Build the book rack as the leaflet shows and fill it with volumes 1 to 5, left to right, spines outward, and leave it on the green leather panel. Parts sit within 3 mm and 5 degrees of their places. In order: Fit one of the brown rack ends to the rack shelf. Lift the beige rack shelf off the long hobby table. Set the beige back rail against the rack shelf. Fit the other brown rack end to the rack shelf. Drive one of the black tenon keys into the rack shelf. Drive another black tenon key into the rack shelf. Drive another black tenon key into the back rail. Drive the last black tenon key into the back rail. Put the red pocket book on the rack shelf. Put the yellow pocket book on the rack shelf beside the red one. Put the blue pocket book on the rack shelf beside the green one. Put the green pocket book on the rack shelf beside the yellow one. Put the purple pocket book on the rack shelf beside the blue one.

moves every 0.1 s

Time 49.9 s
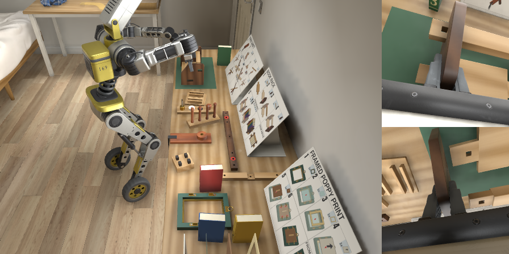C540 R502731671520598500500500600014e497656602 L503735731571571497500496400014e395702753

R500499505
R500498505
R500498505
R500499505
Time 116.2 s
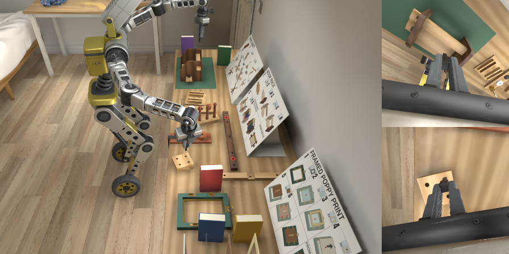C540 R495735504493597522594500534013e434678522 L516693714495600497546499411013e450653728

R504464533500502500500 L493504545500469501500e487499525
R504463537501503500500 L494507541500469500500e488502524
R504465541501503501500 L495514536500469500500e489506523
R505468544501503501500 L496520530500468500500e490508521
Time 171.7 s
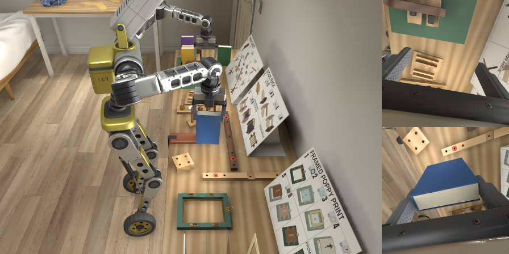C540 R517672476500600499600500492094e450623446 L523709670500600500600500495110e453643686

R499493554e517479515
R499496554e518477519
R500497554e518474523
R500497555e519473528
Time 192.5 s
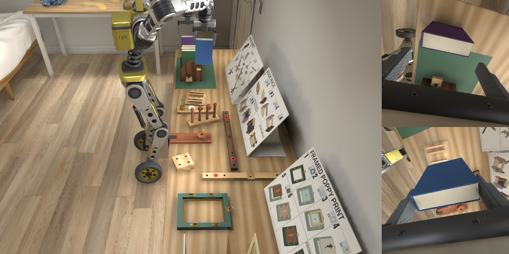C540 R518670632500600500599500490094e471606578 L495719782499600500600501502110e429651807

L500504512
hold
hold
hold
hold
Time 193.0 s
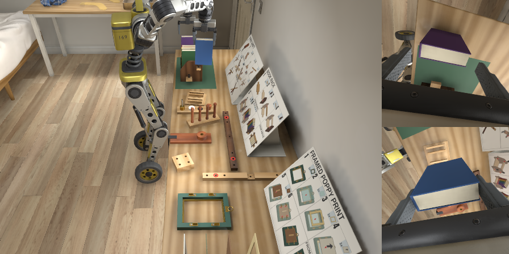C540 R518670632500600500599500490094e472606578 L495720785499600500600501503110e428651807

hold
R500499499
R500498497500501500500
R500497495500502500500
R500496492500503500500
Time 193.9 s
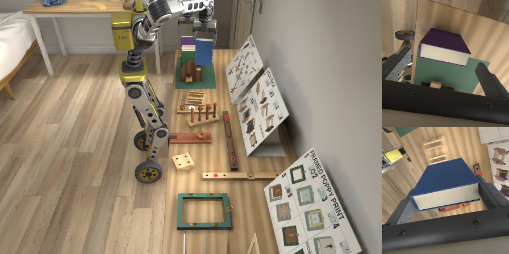C540 R518668625500600500598500483094e467606575 L495720785499600500600501503110e428652807

R497493478500507500500e484501492
R496493476499507500500e483501492
R495493475499508500500e482501492
R494493474500509500500e481502491
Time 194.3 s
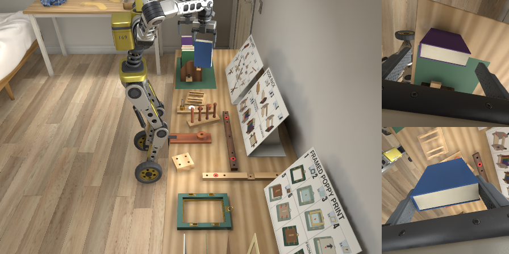C540 R517665615500600500596500472094e460607571 L495720785499600500600501503110e428652807

R492494472500509500500e479504490
R491496471500509500500e478505490
R489498471500509500500e478507489
R487501471499509500500e478510488
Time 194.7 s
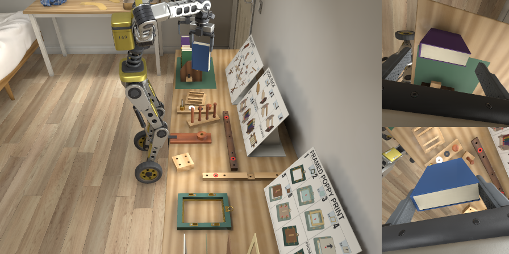C540 R514664604500600501592500461094e450609566 L495720785499600500600501503110e428652807

R485504472499509500500
R484507475500509500500e481521484
R485511479500507500500e486530480
R487514484500505501500e494539478
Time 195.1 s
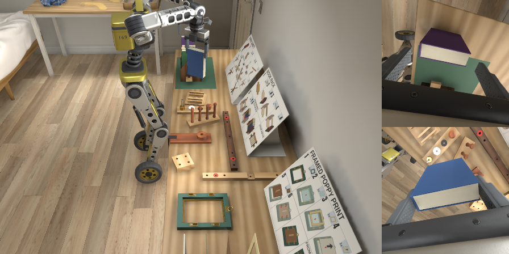C540 R507667592501600500586500448094e442618559 L495720785499600500600501503110e428652807

R489514490500503501500e501546478
R492513496e509548482
R495511500e512545486
R497509502e514536492
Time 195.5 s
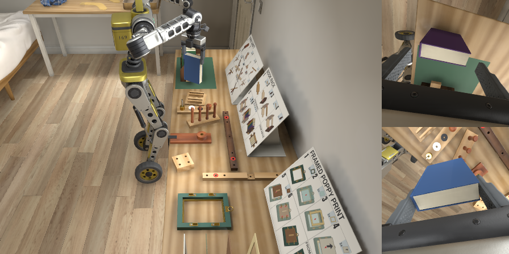C540 R503672589500600501584500446094e445638551 L495720785499600500600501503110e428652807

R497507503499499500500e511528495
R497507504500498500500e508522497
R498507505500498500500e507517498
R499507506500497500500e508514499
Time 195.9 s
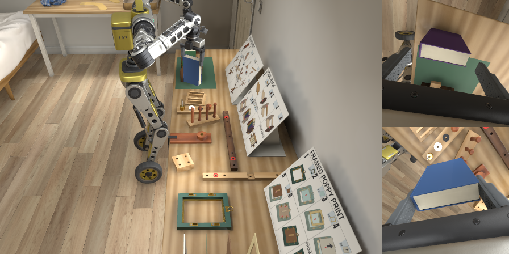C540 R502676591500600500585500447094e449648550 L495720785499600500600501503110e428652807

R500507507500496500500e508512499 L500500500
R500507508500496500500e508510499
R500506509500496500500e508507500
R500506511500495500500e509506500
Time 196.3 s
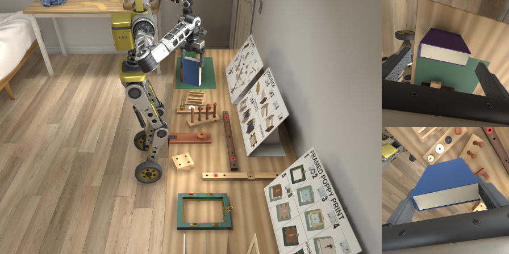C540 R502680594500600500588500453094e452652550 L495720785499600500600501503110e428652807

R501505512500494500500e510505502
R501504512500493500500
R502503512500493500500
R502503513500493500500
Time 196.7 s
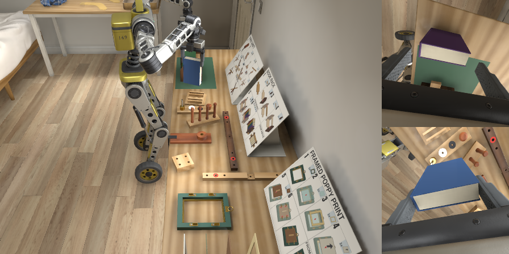C540 R503682599500600500592500462094e456654551 L495720785500600500600500503110e428652807

R501502512500493500500e512501503
R501500511500493500500
R501499511501493500500
R501499510500493500500
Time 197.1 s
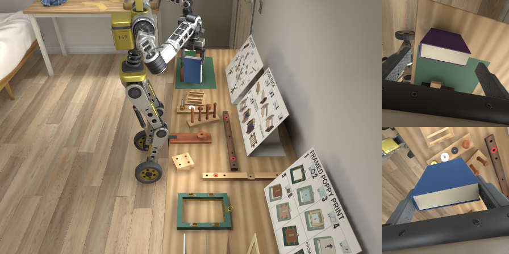C540 R503682604500600500596500471094e461655552 L495720785499600500600501503110e428651807

R501498508500493500500
R501497507500494500500
R501497506500495500500
R500497504500495500500
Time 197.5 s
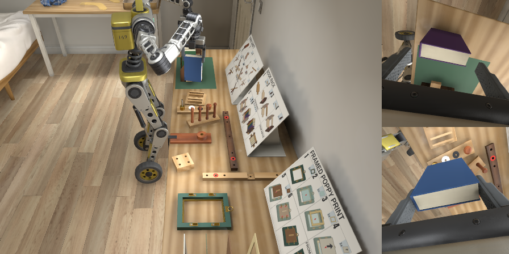C540 R504682607500600500598500480094e466656553 L495720785499600500600501503110e428651807

R500496503500495500500
R500495502500496500500
R501496501500497500500
R500496500500498500500
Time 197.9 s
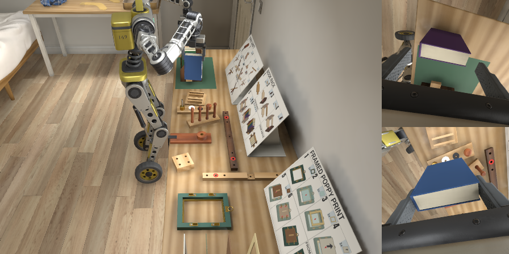C540 R504680608500600500599500486094e467656554 L495720785499600500600501503110e428651807

R500496500500498500500
R500496499
R500496499500499500500
R499496498500499500500
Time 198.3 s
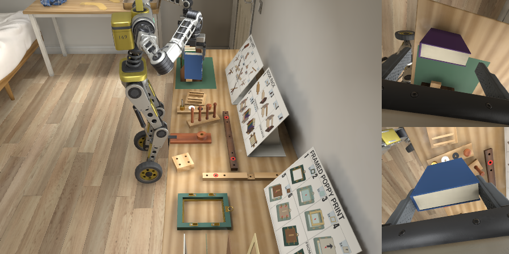C540 R504679608500600500599500488094e468656554 L495720785499600500600501503110e428651807

R499497499
R500497499
R500498499
R500498499
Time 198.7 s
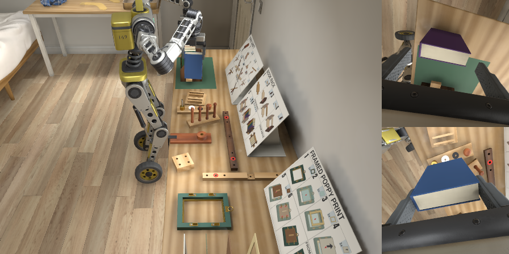C540 R504678607500600500599500489094e468656554 L495720785499600500600501503110e428651807

Re494492497
Re474454495
hold
R499499498
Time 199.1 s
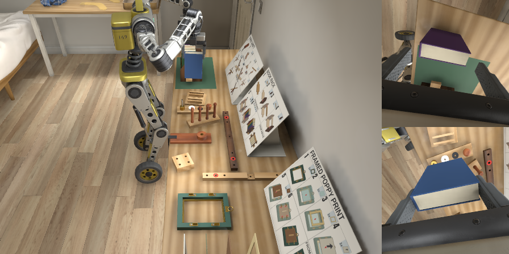C540 R504678608500600499600500491094e467652554 L495720785499600500600501503110e428651807

hold
R498500494502502500500
R498500497
R497500507
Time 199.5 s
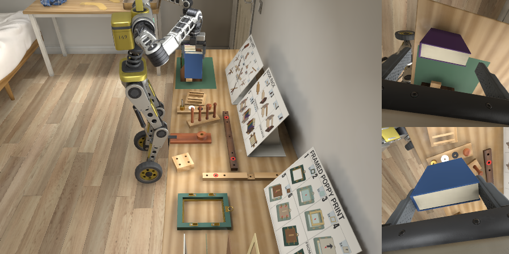C540 R504678608500600499600500491094e463645553 L495720785499600500600501503110e428651807

R497500520
R497500533500499500500
R497500543
R497499548500498500500
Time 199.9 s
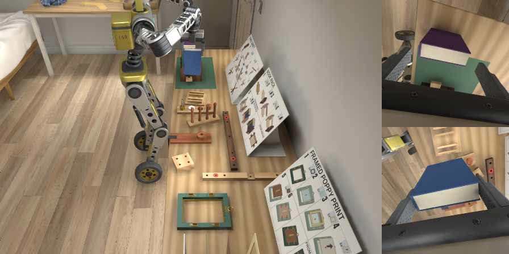C540 R503678620500600500600500491094e468634558 L495720785499600501600501503110e428651807

R496499550501498500500
R496500551
R496500551501499500500
R496500552501498500500e526471543
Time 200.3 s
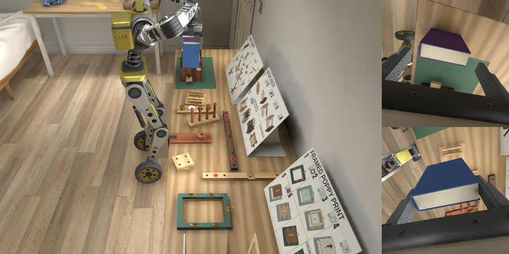C540 R501679639500600500600500493094e481620572 L495720785499600501600501503110e428651807

R496499552501498500500e523473546
R496499551501498500500e522478548
R496499551501498500500e520482549
R497500551e518486550
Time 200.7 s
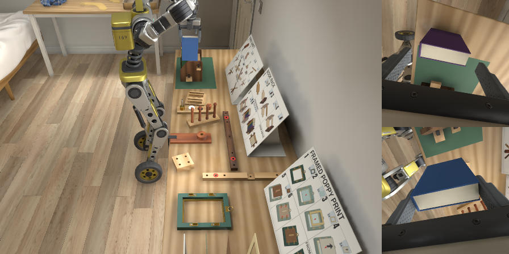C540 R499679660500600501600500496094e490610592 L495720785500600501600500503110e428652807

R497499551501498499500e515490550
R496499549e512493547
R496499544501498500500e508496542
R497500533e505498532
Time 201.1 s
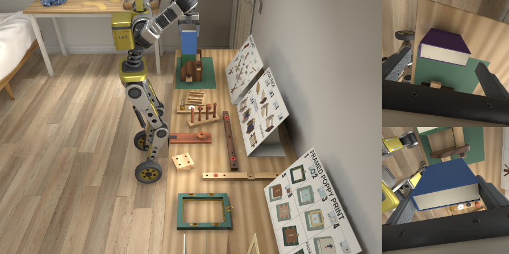C540 R498679683500600501600500498094e495607612 L495720785499600501600501503110e428652807

R499499521
R500499510
hold
R500499500
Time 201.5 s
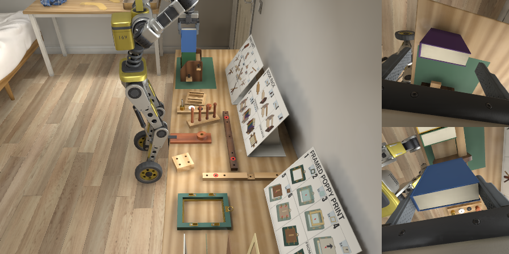C540 R497679689500600502600500499094e496607618 L495720785499600500600501503110e428652807

hold
R499500502
R498504508500499500500
R497510515
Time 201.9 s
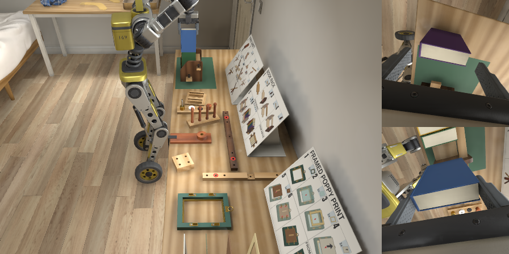C540 R497681691500600502600500499094e497607619 L495720785499600500600501503110e428652807

R496519519499499500500
R497527518499499500500e506508526
R498534511e506510521
R499538505e508512516
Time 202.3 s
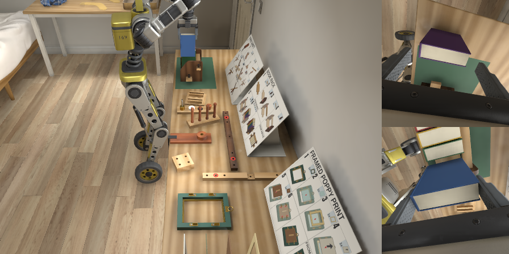C540 R496693697500600501600500500094e499610629 L495720785499600500600501503110e428652807

R500539502e509514514
R501537502e508515514
R501533503e507515514
R502529505e506514514
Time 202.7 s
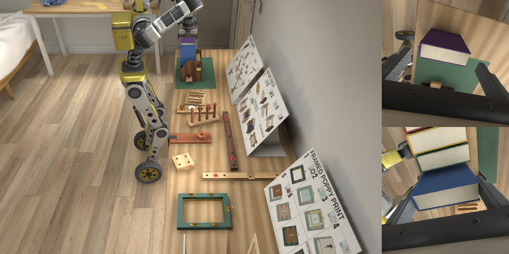C540 R496709698500600501600500501094e503617635 L495720785499600500600501503110e428652807

R504526506e505514514
R503524505e504514513
R502520504e503511510
R501515503
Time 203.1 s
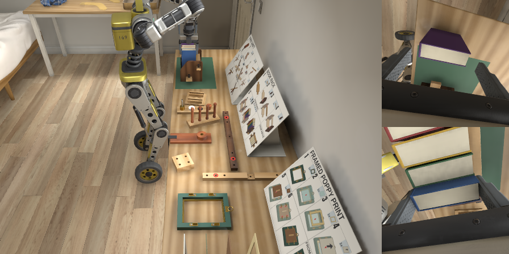C540 R497718700500600501600500500094e505622640 L495720785499600500600501503110e428652807

R501513502
R500510501
R500505500
R500501500500500500516
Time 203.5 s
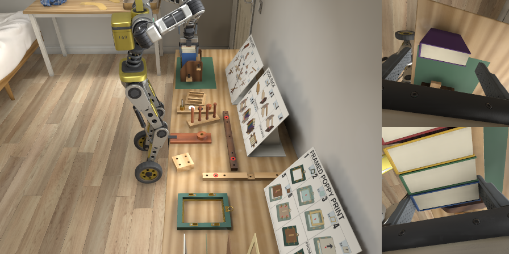C540 R497722701500600501600500500094e505625642 L495720785499600500600501503110e428652807

hold
hold
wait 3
R500493500 L500499499500500499500
R500485500 L499499499
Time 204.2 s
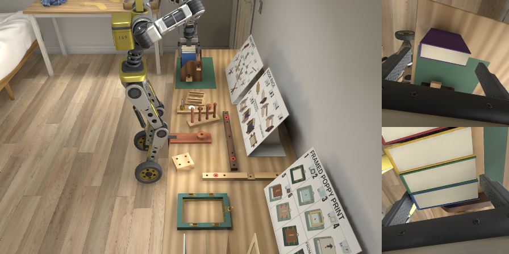C540 R497721701500600501600500500110e505625642 L495720785500600500600500503110e428652807

R500477500
R500473499e495485491
R500475499
R500482500 L500500500
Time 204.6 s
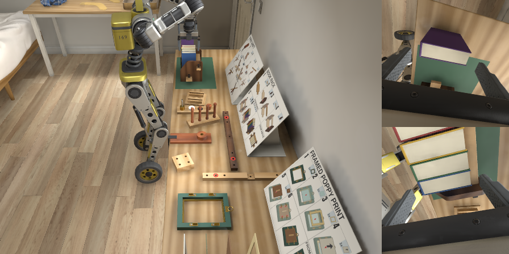C540 R498712701500600501600500500110e504619638 L495720785500600500600500503110e427652807

R500491500
hold
hold
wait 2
L500500501
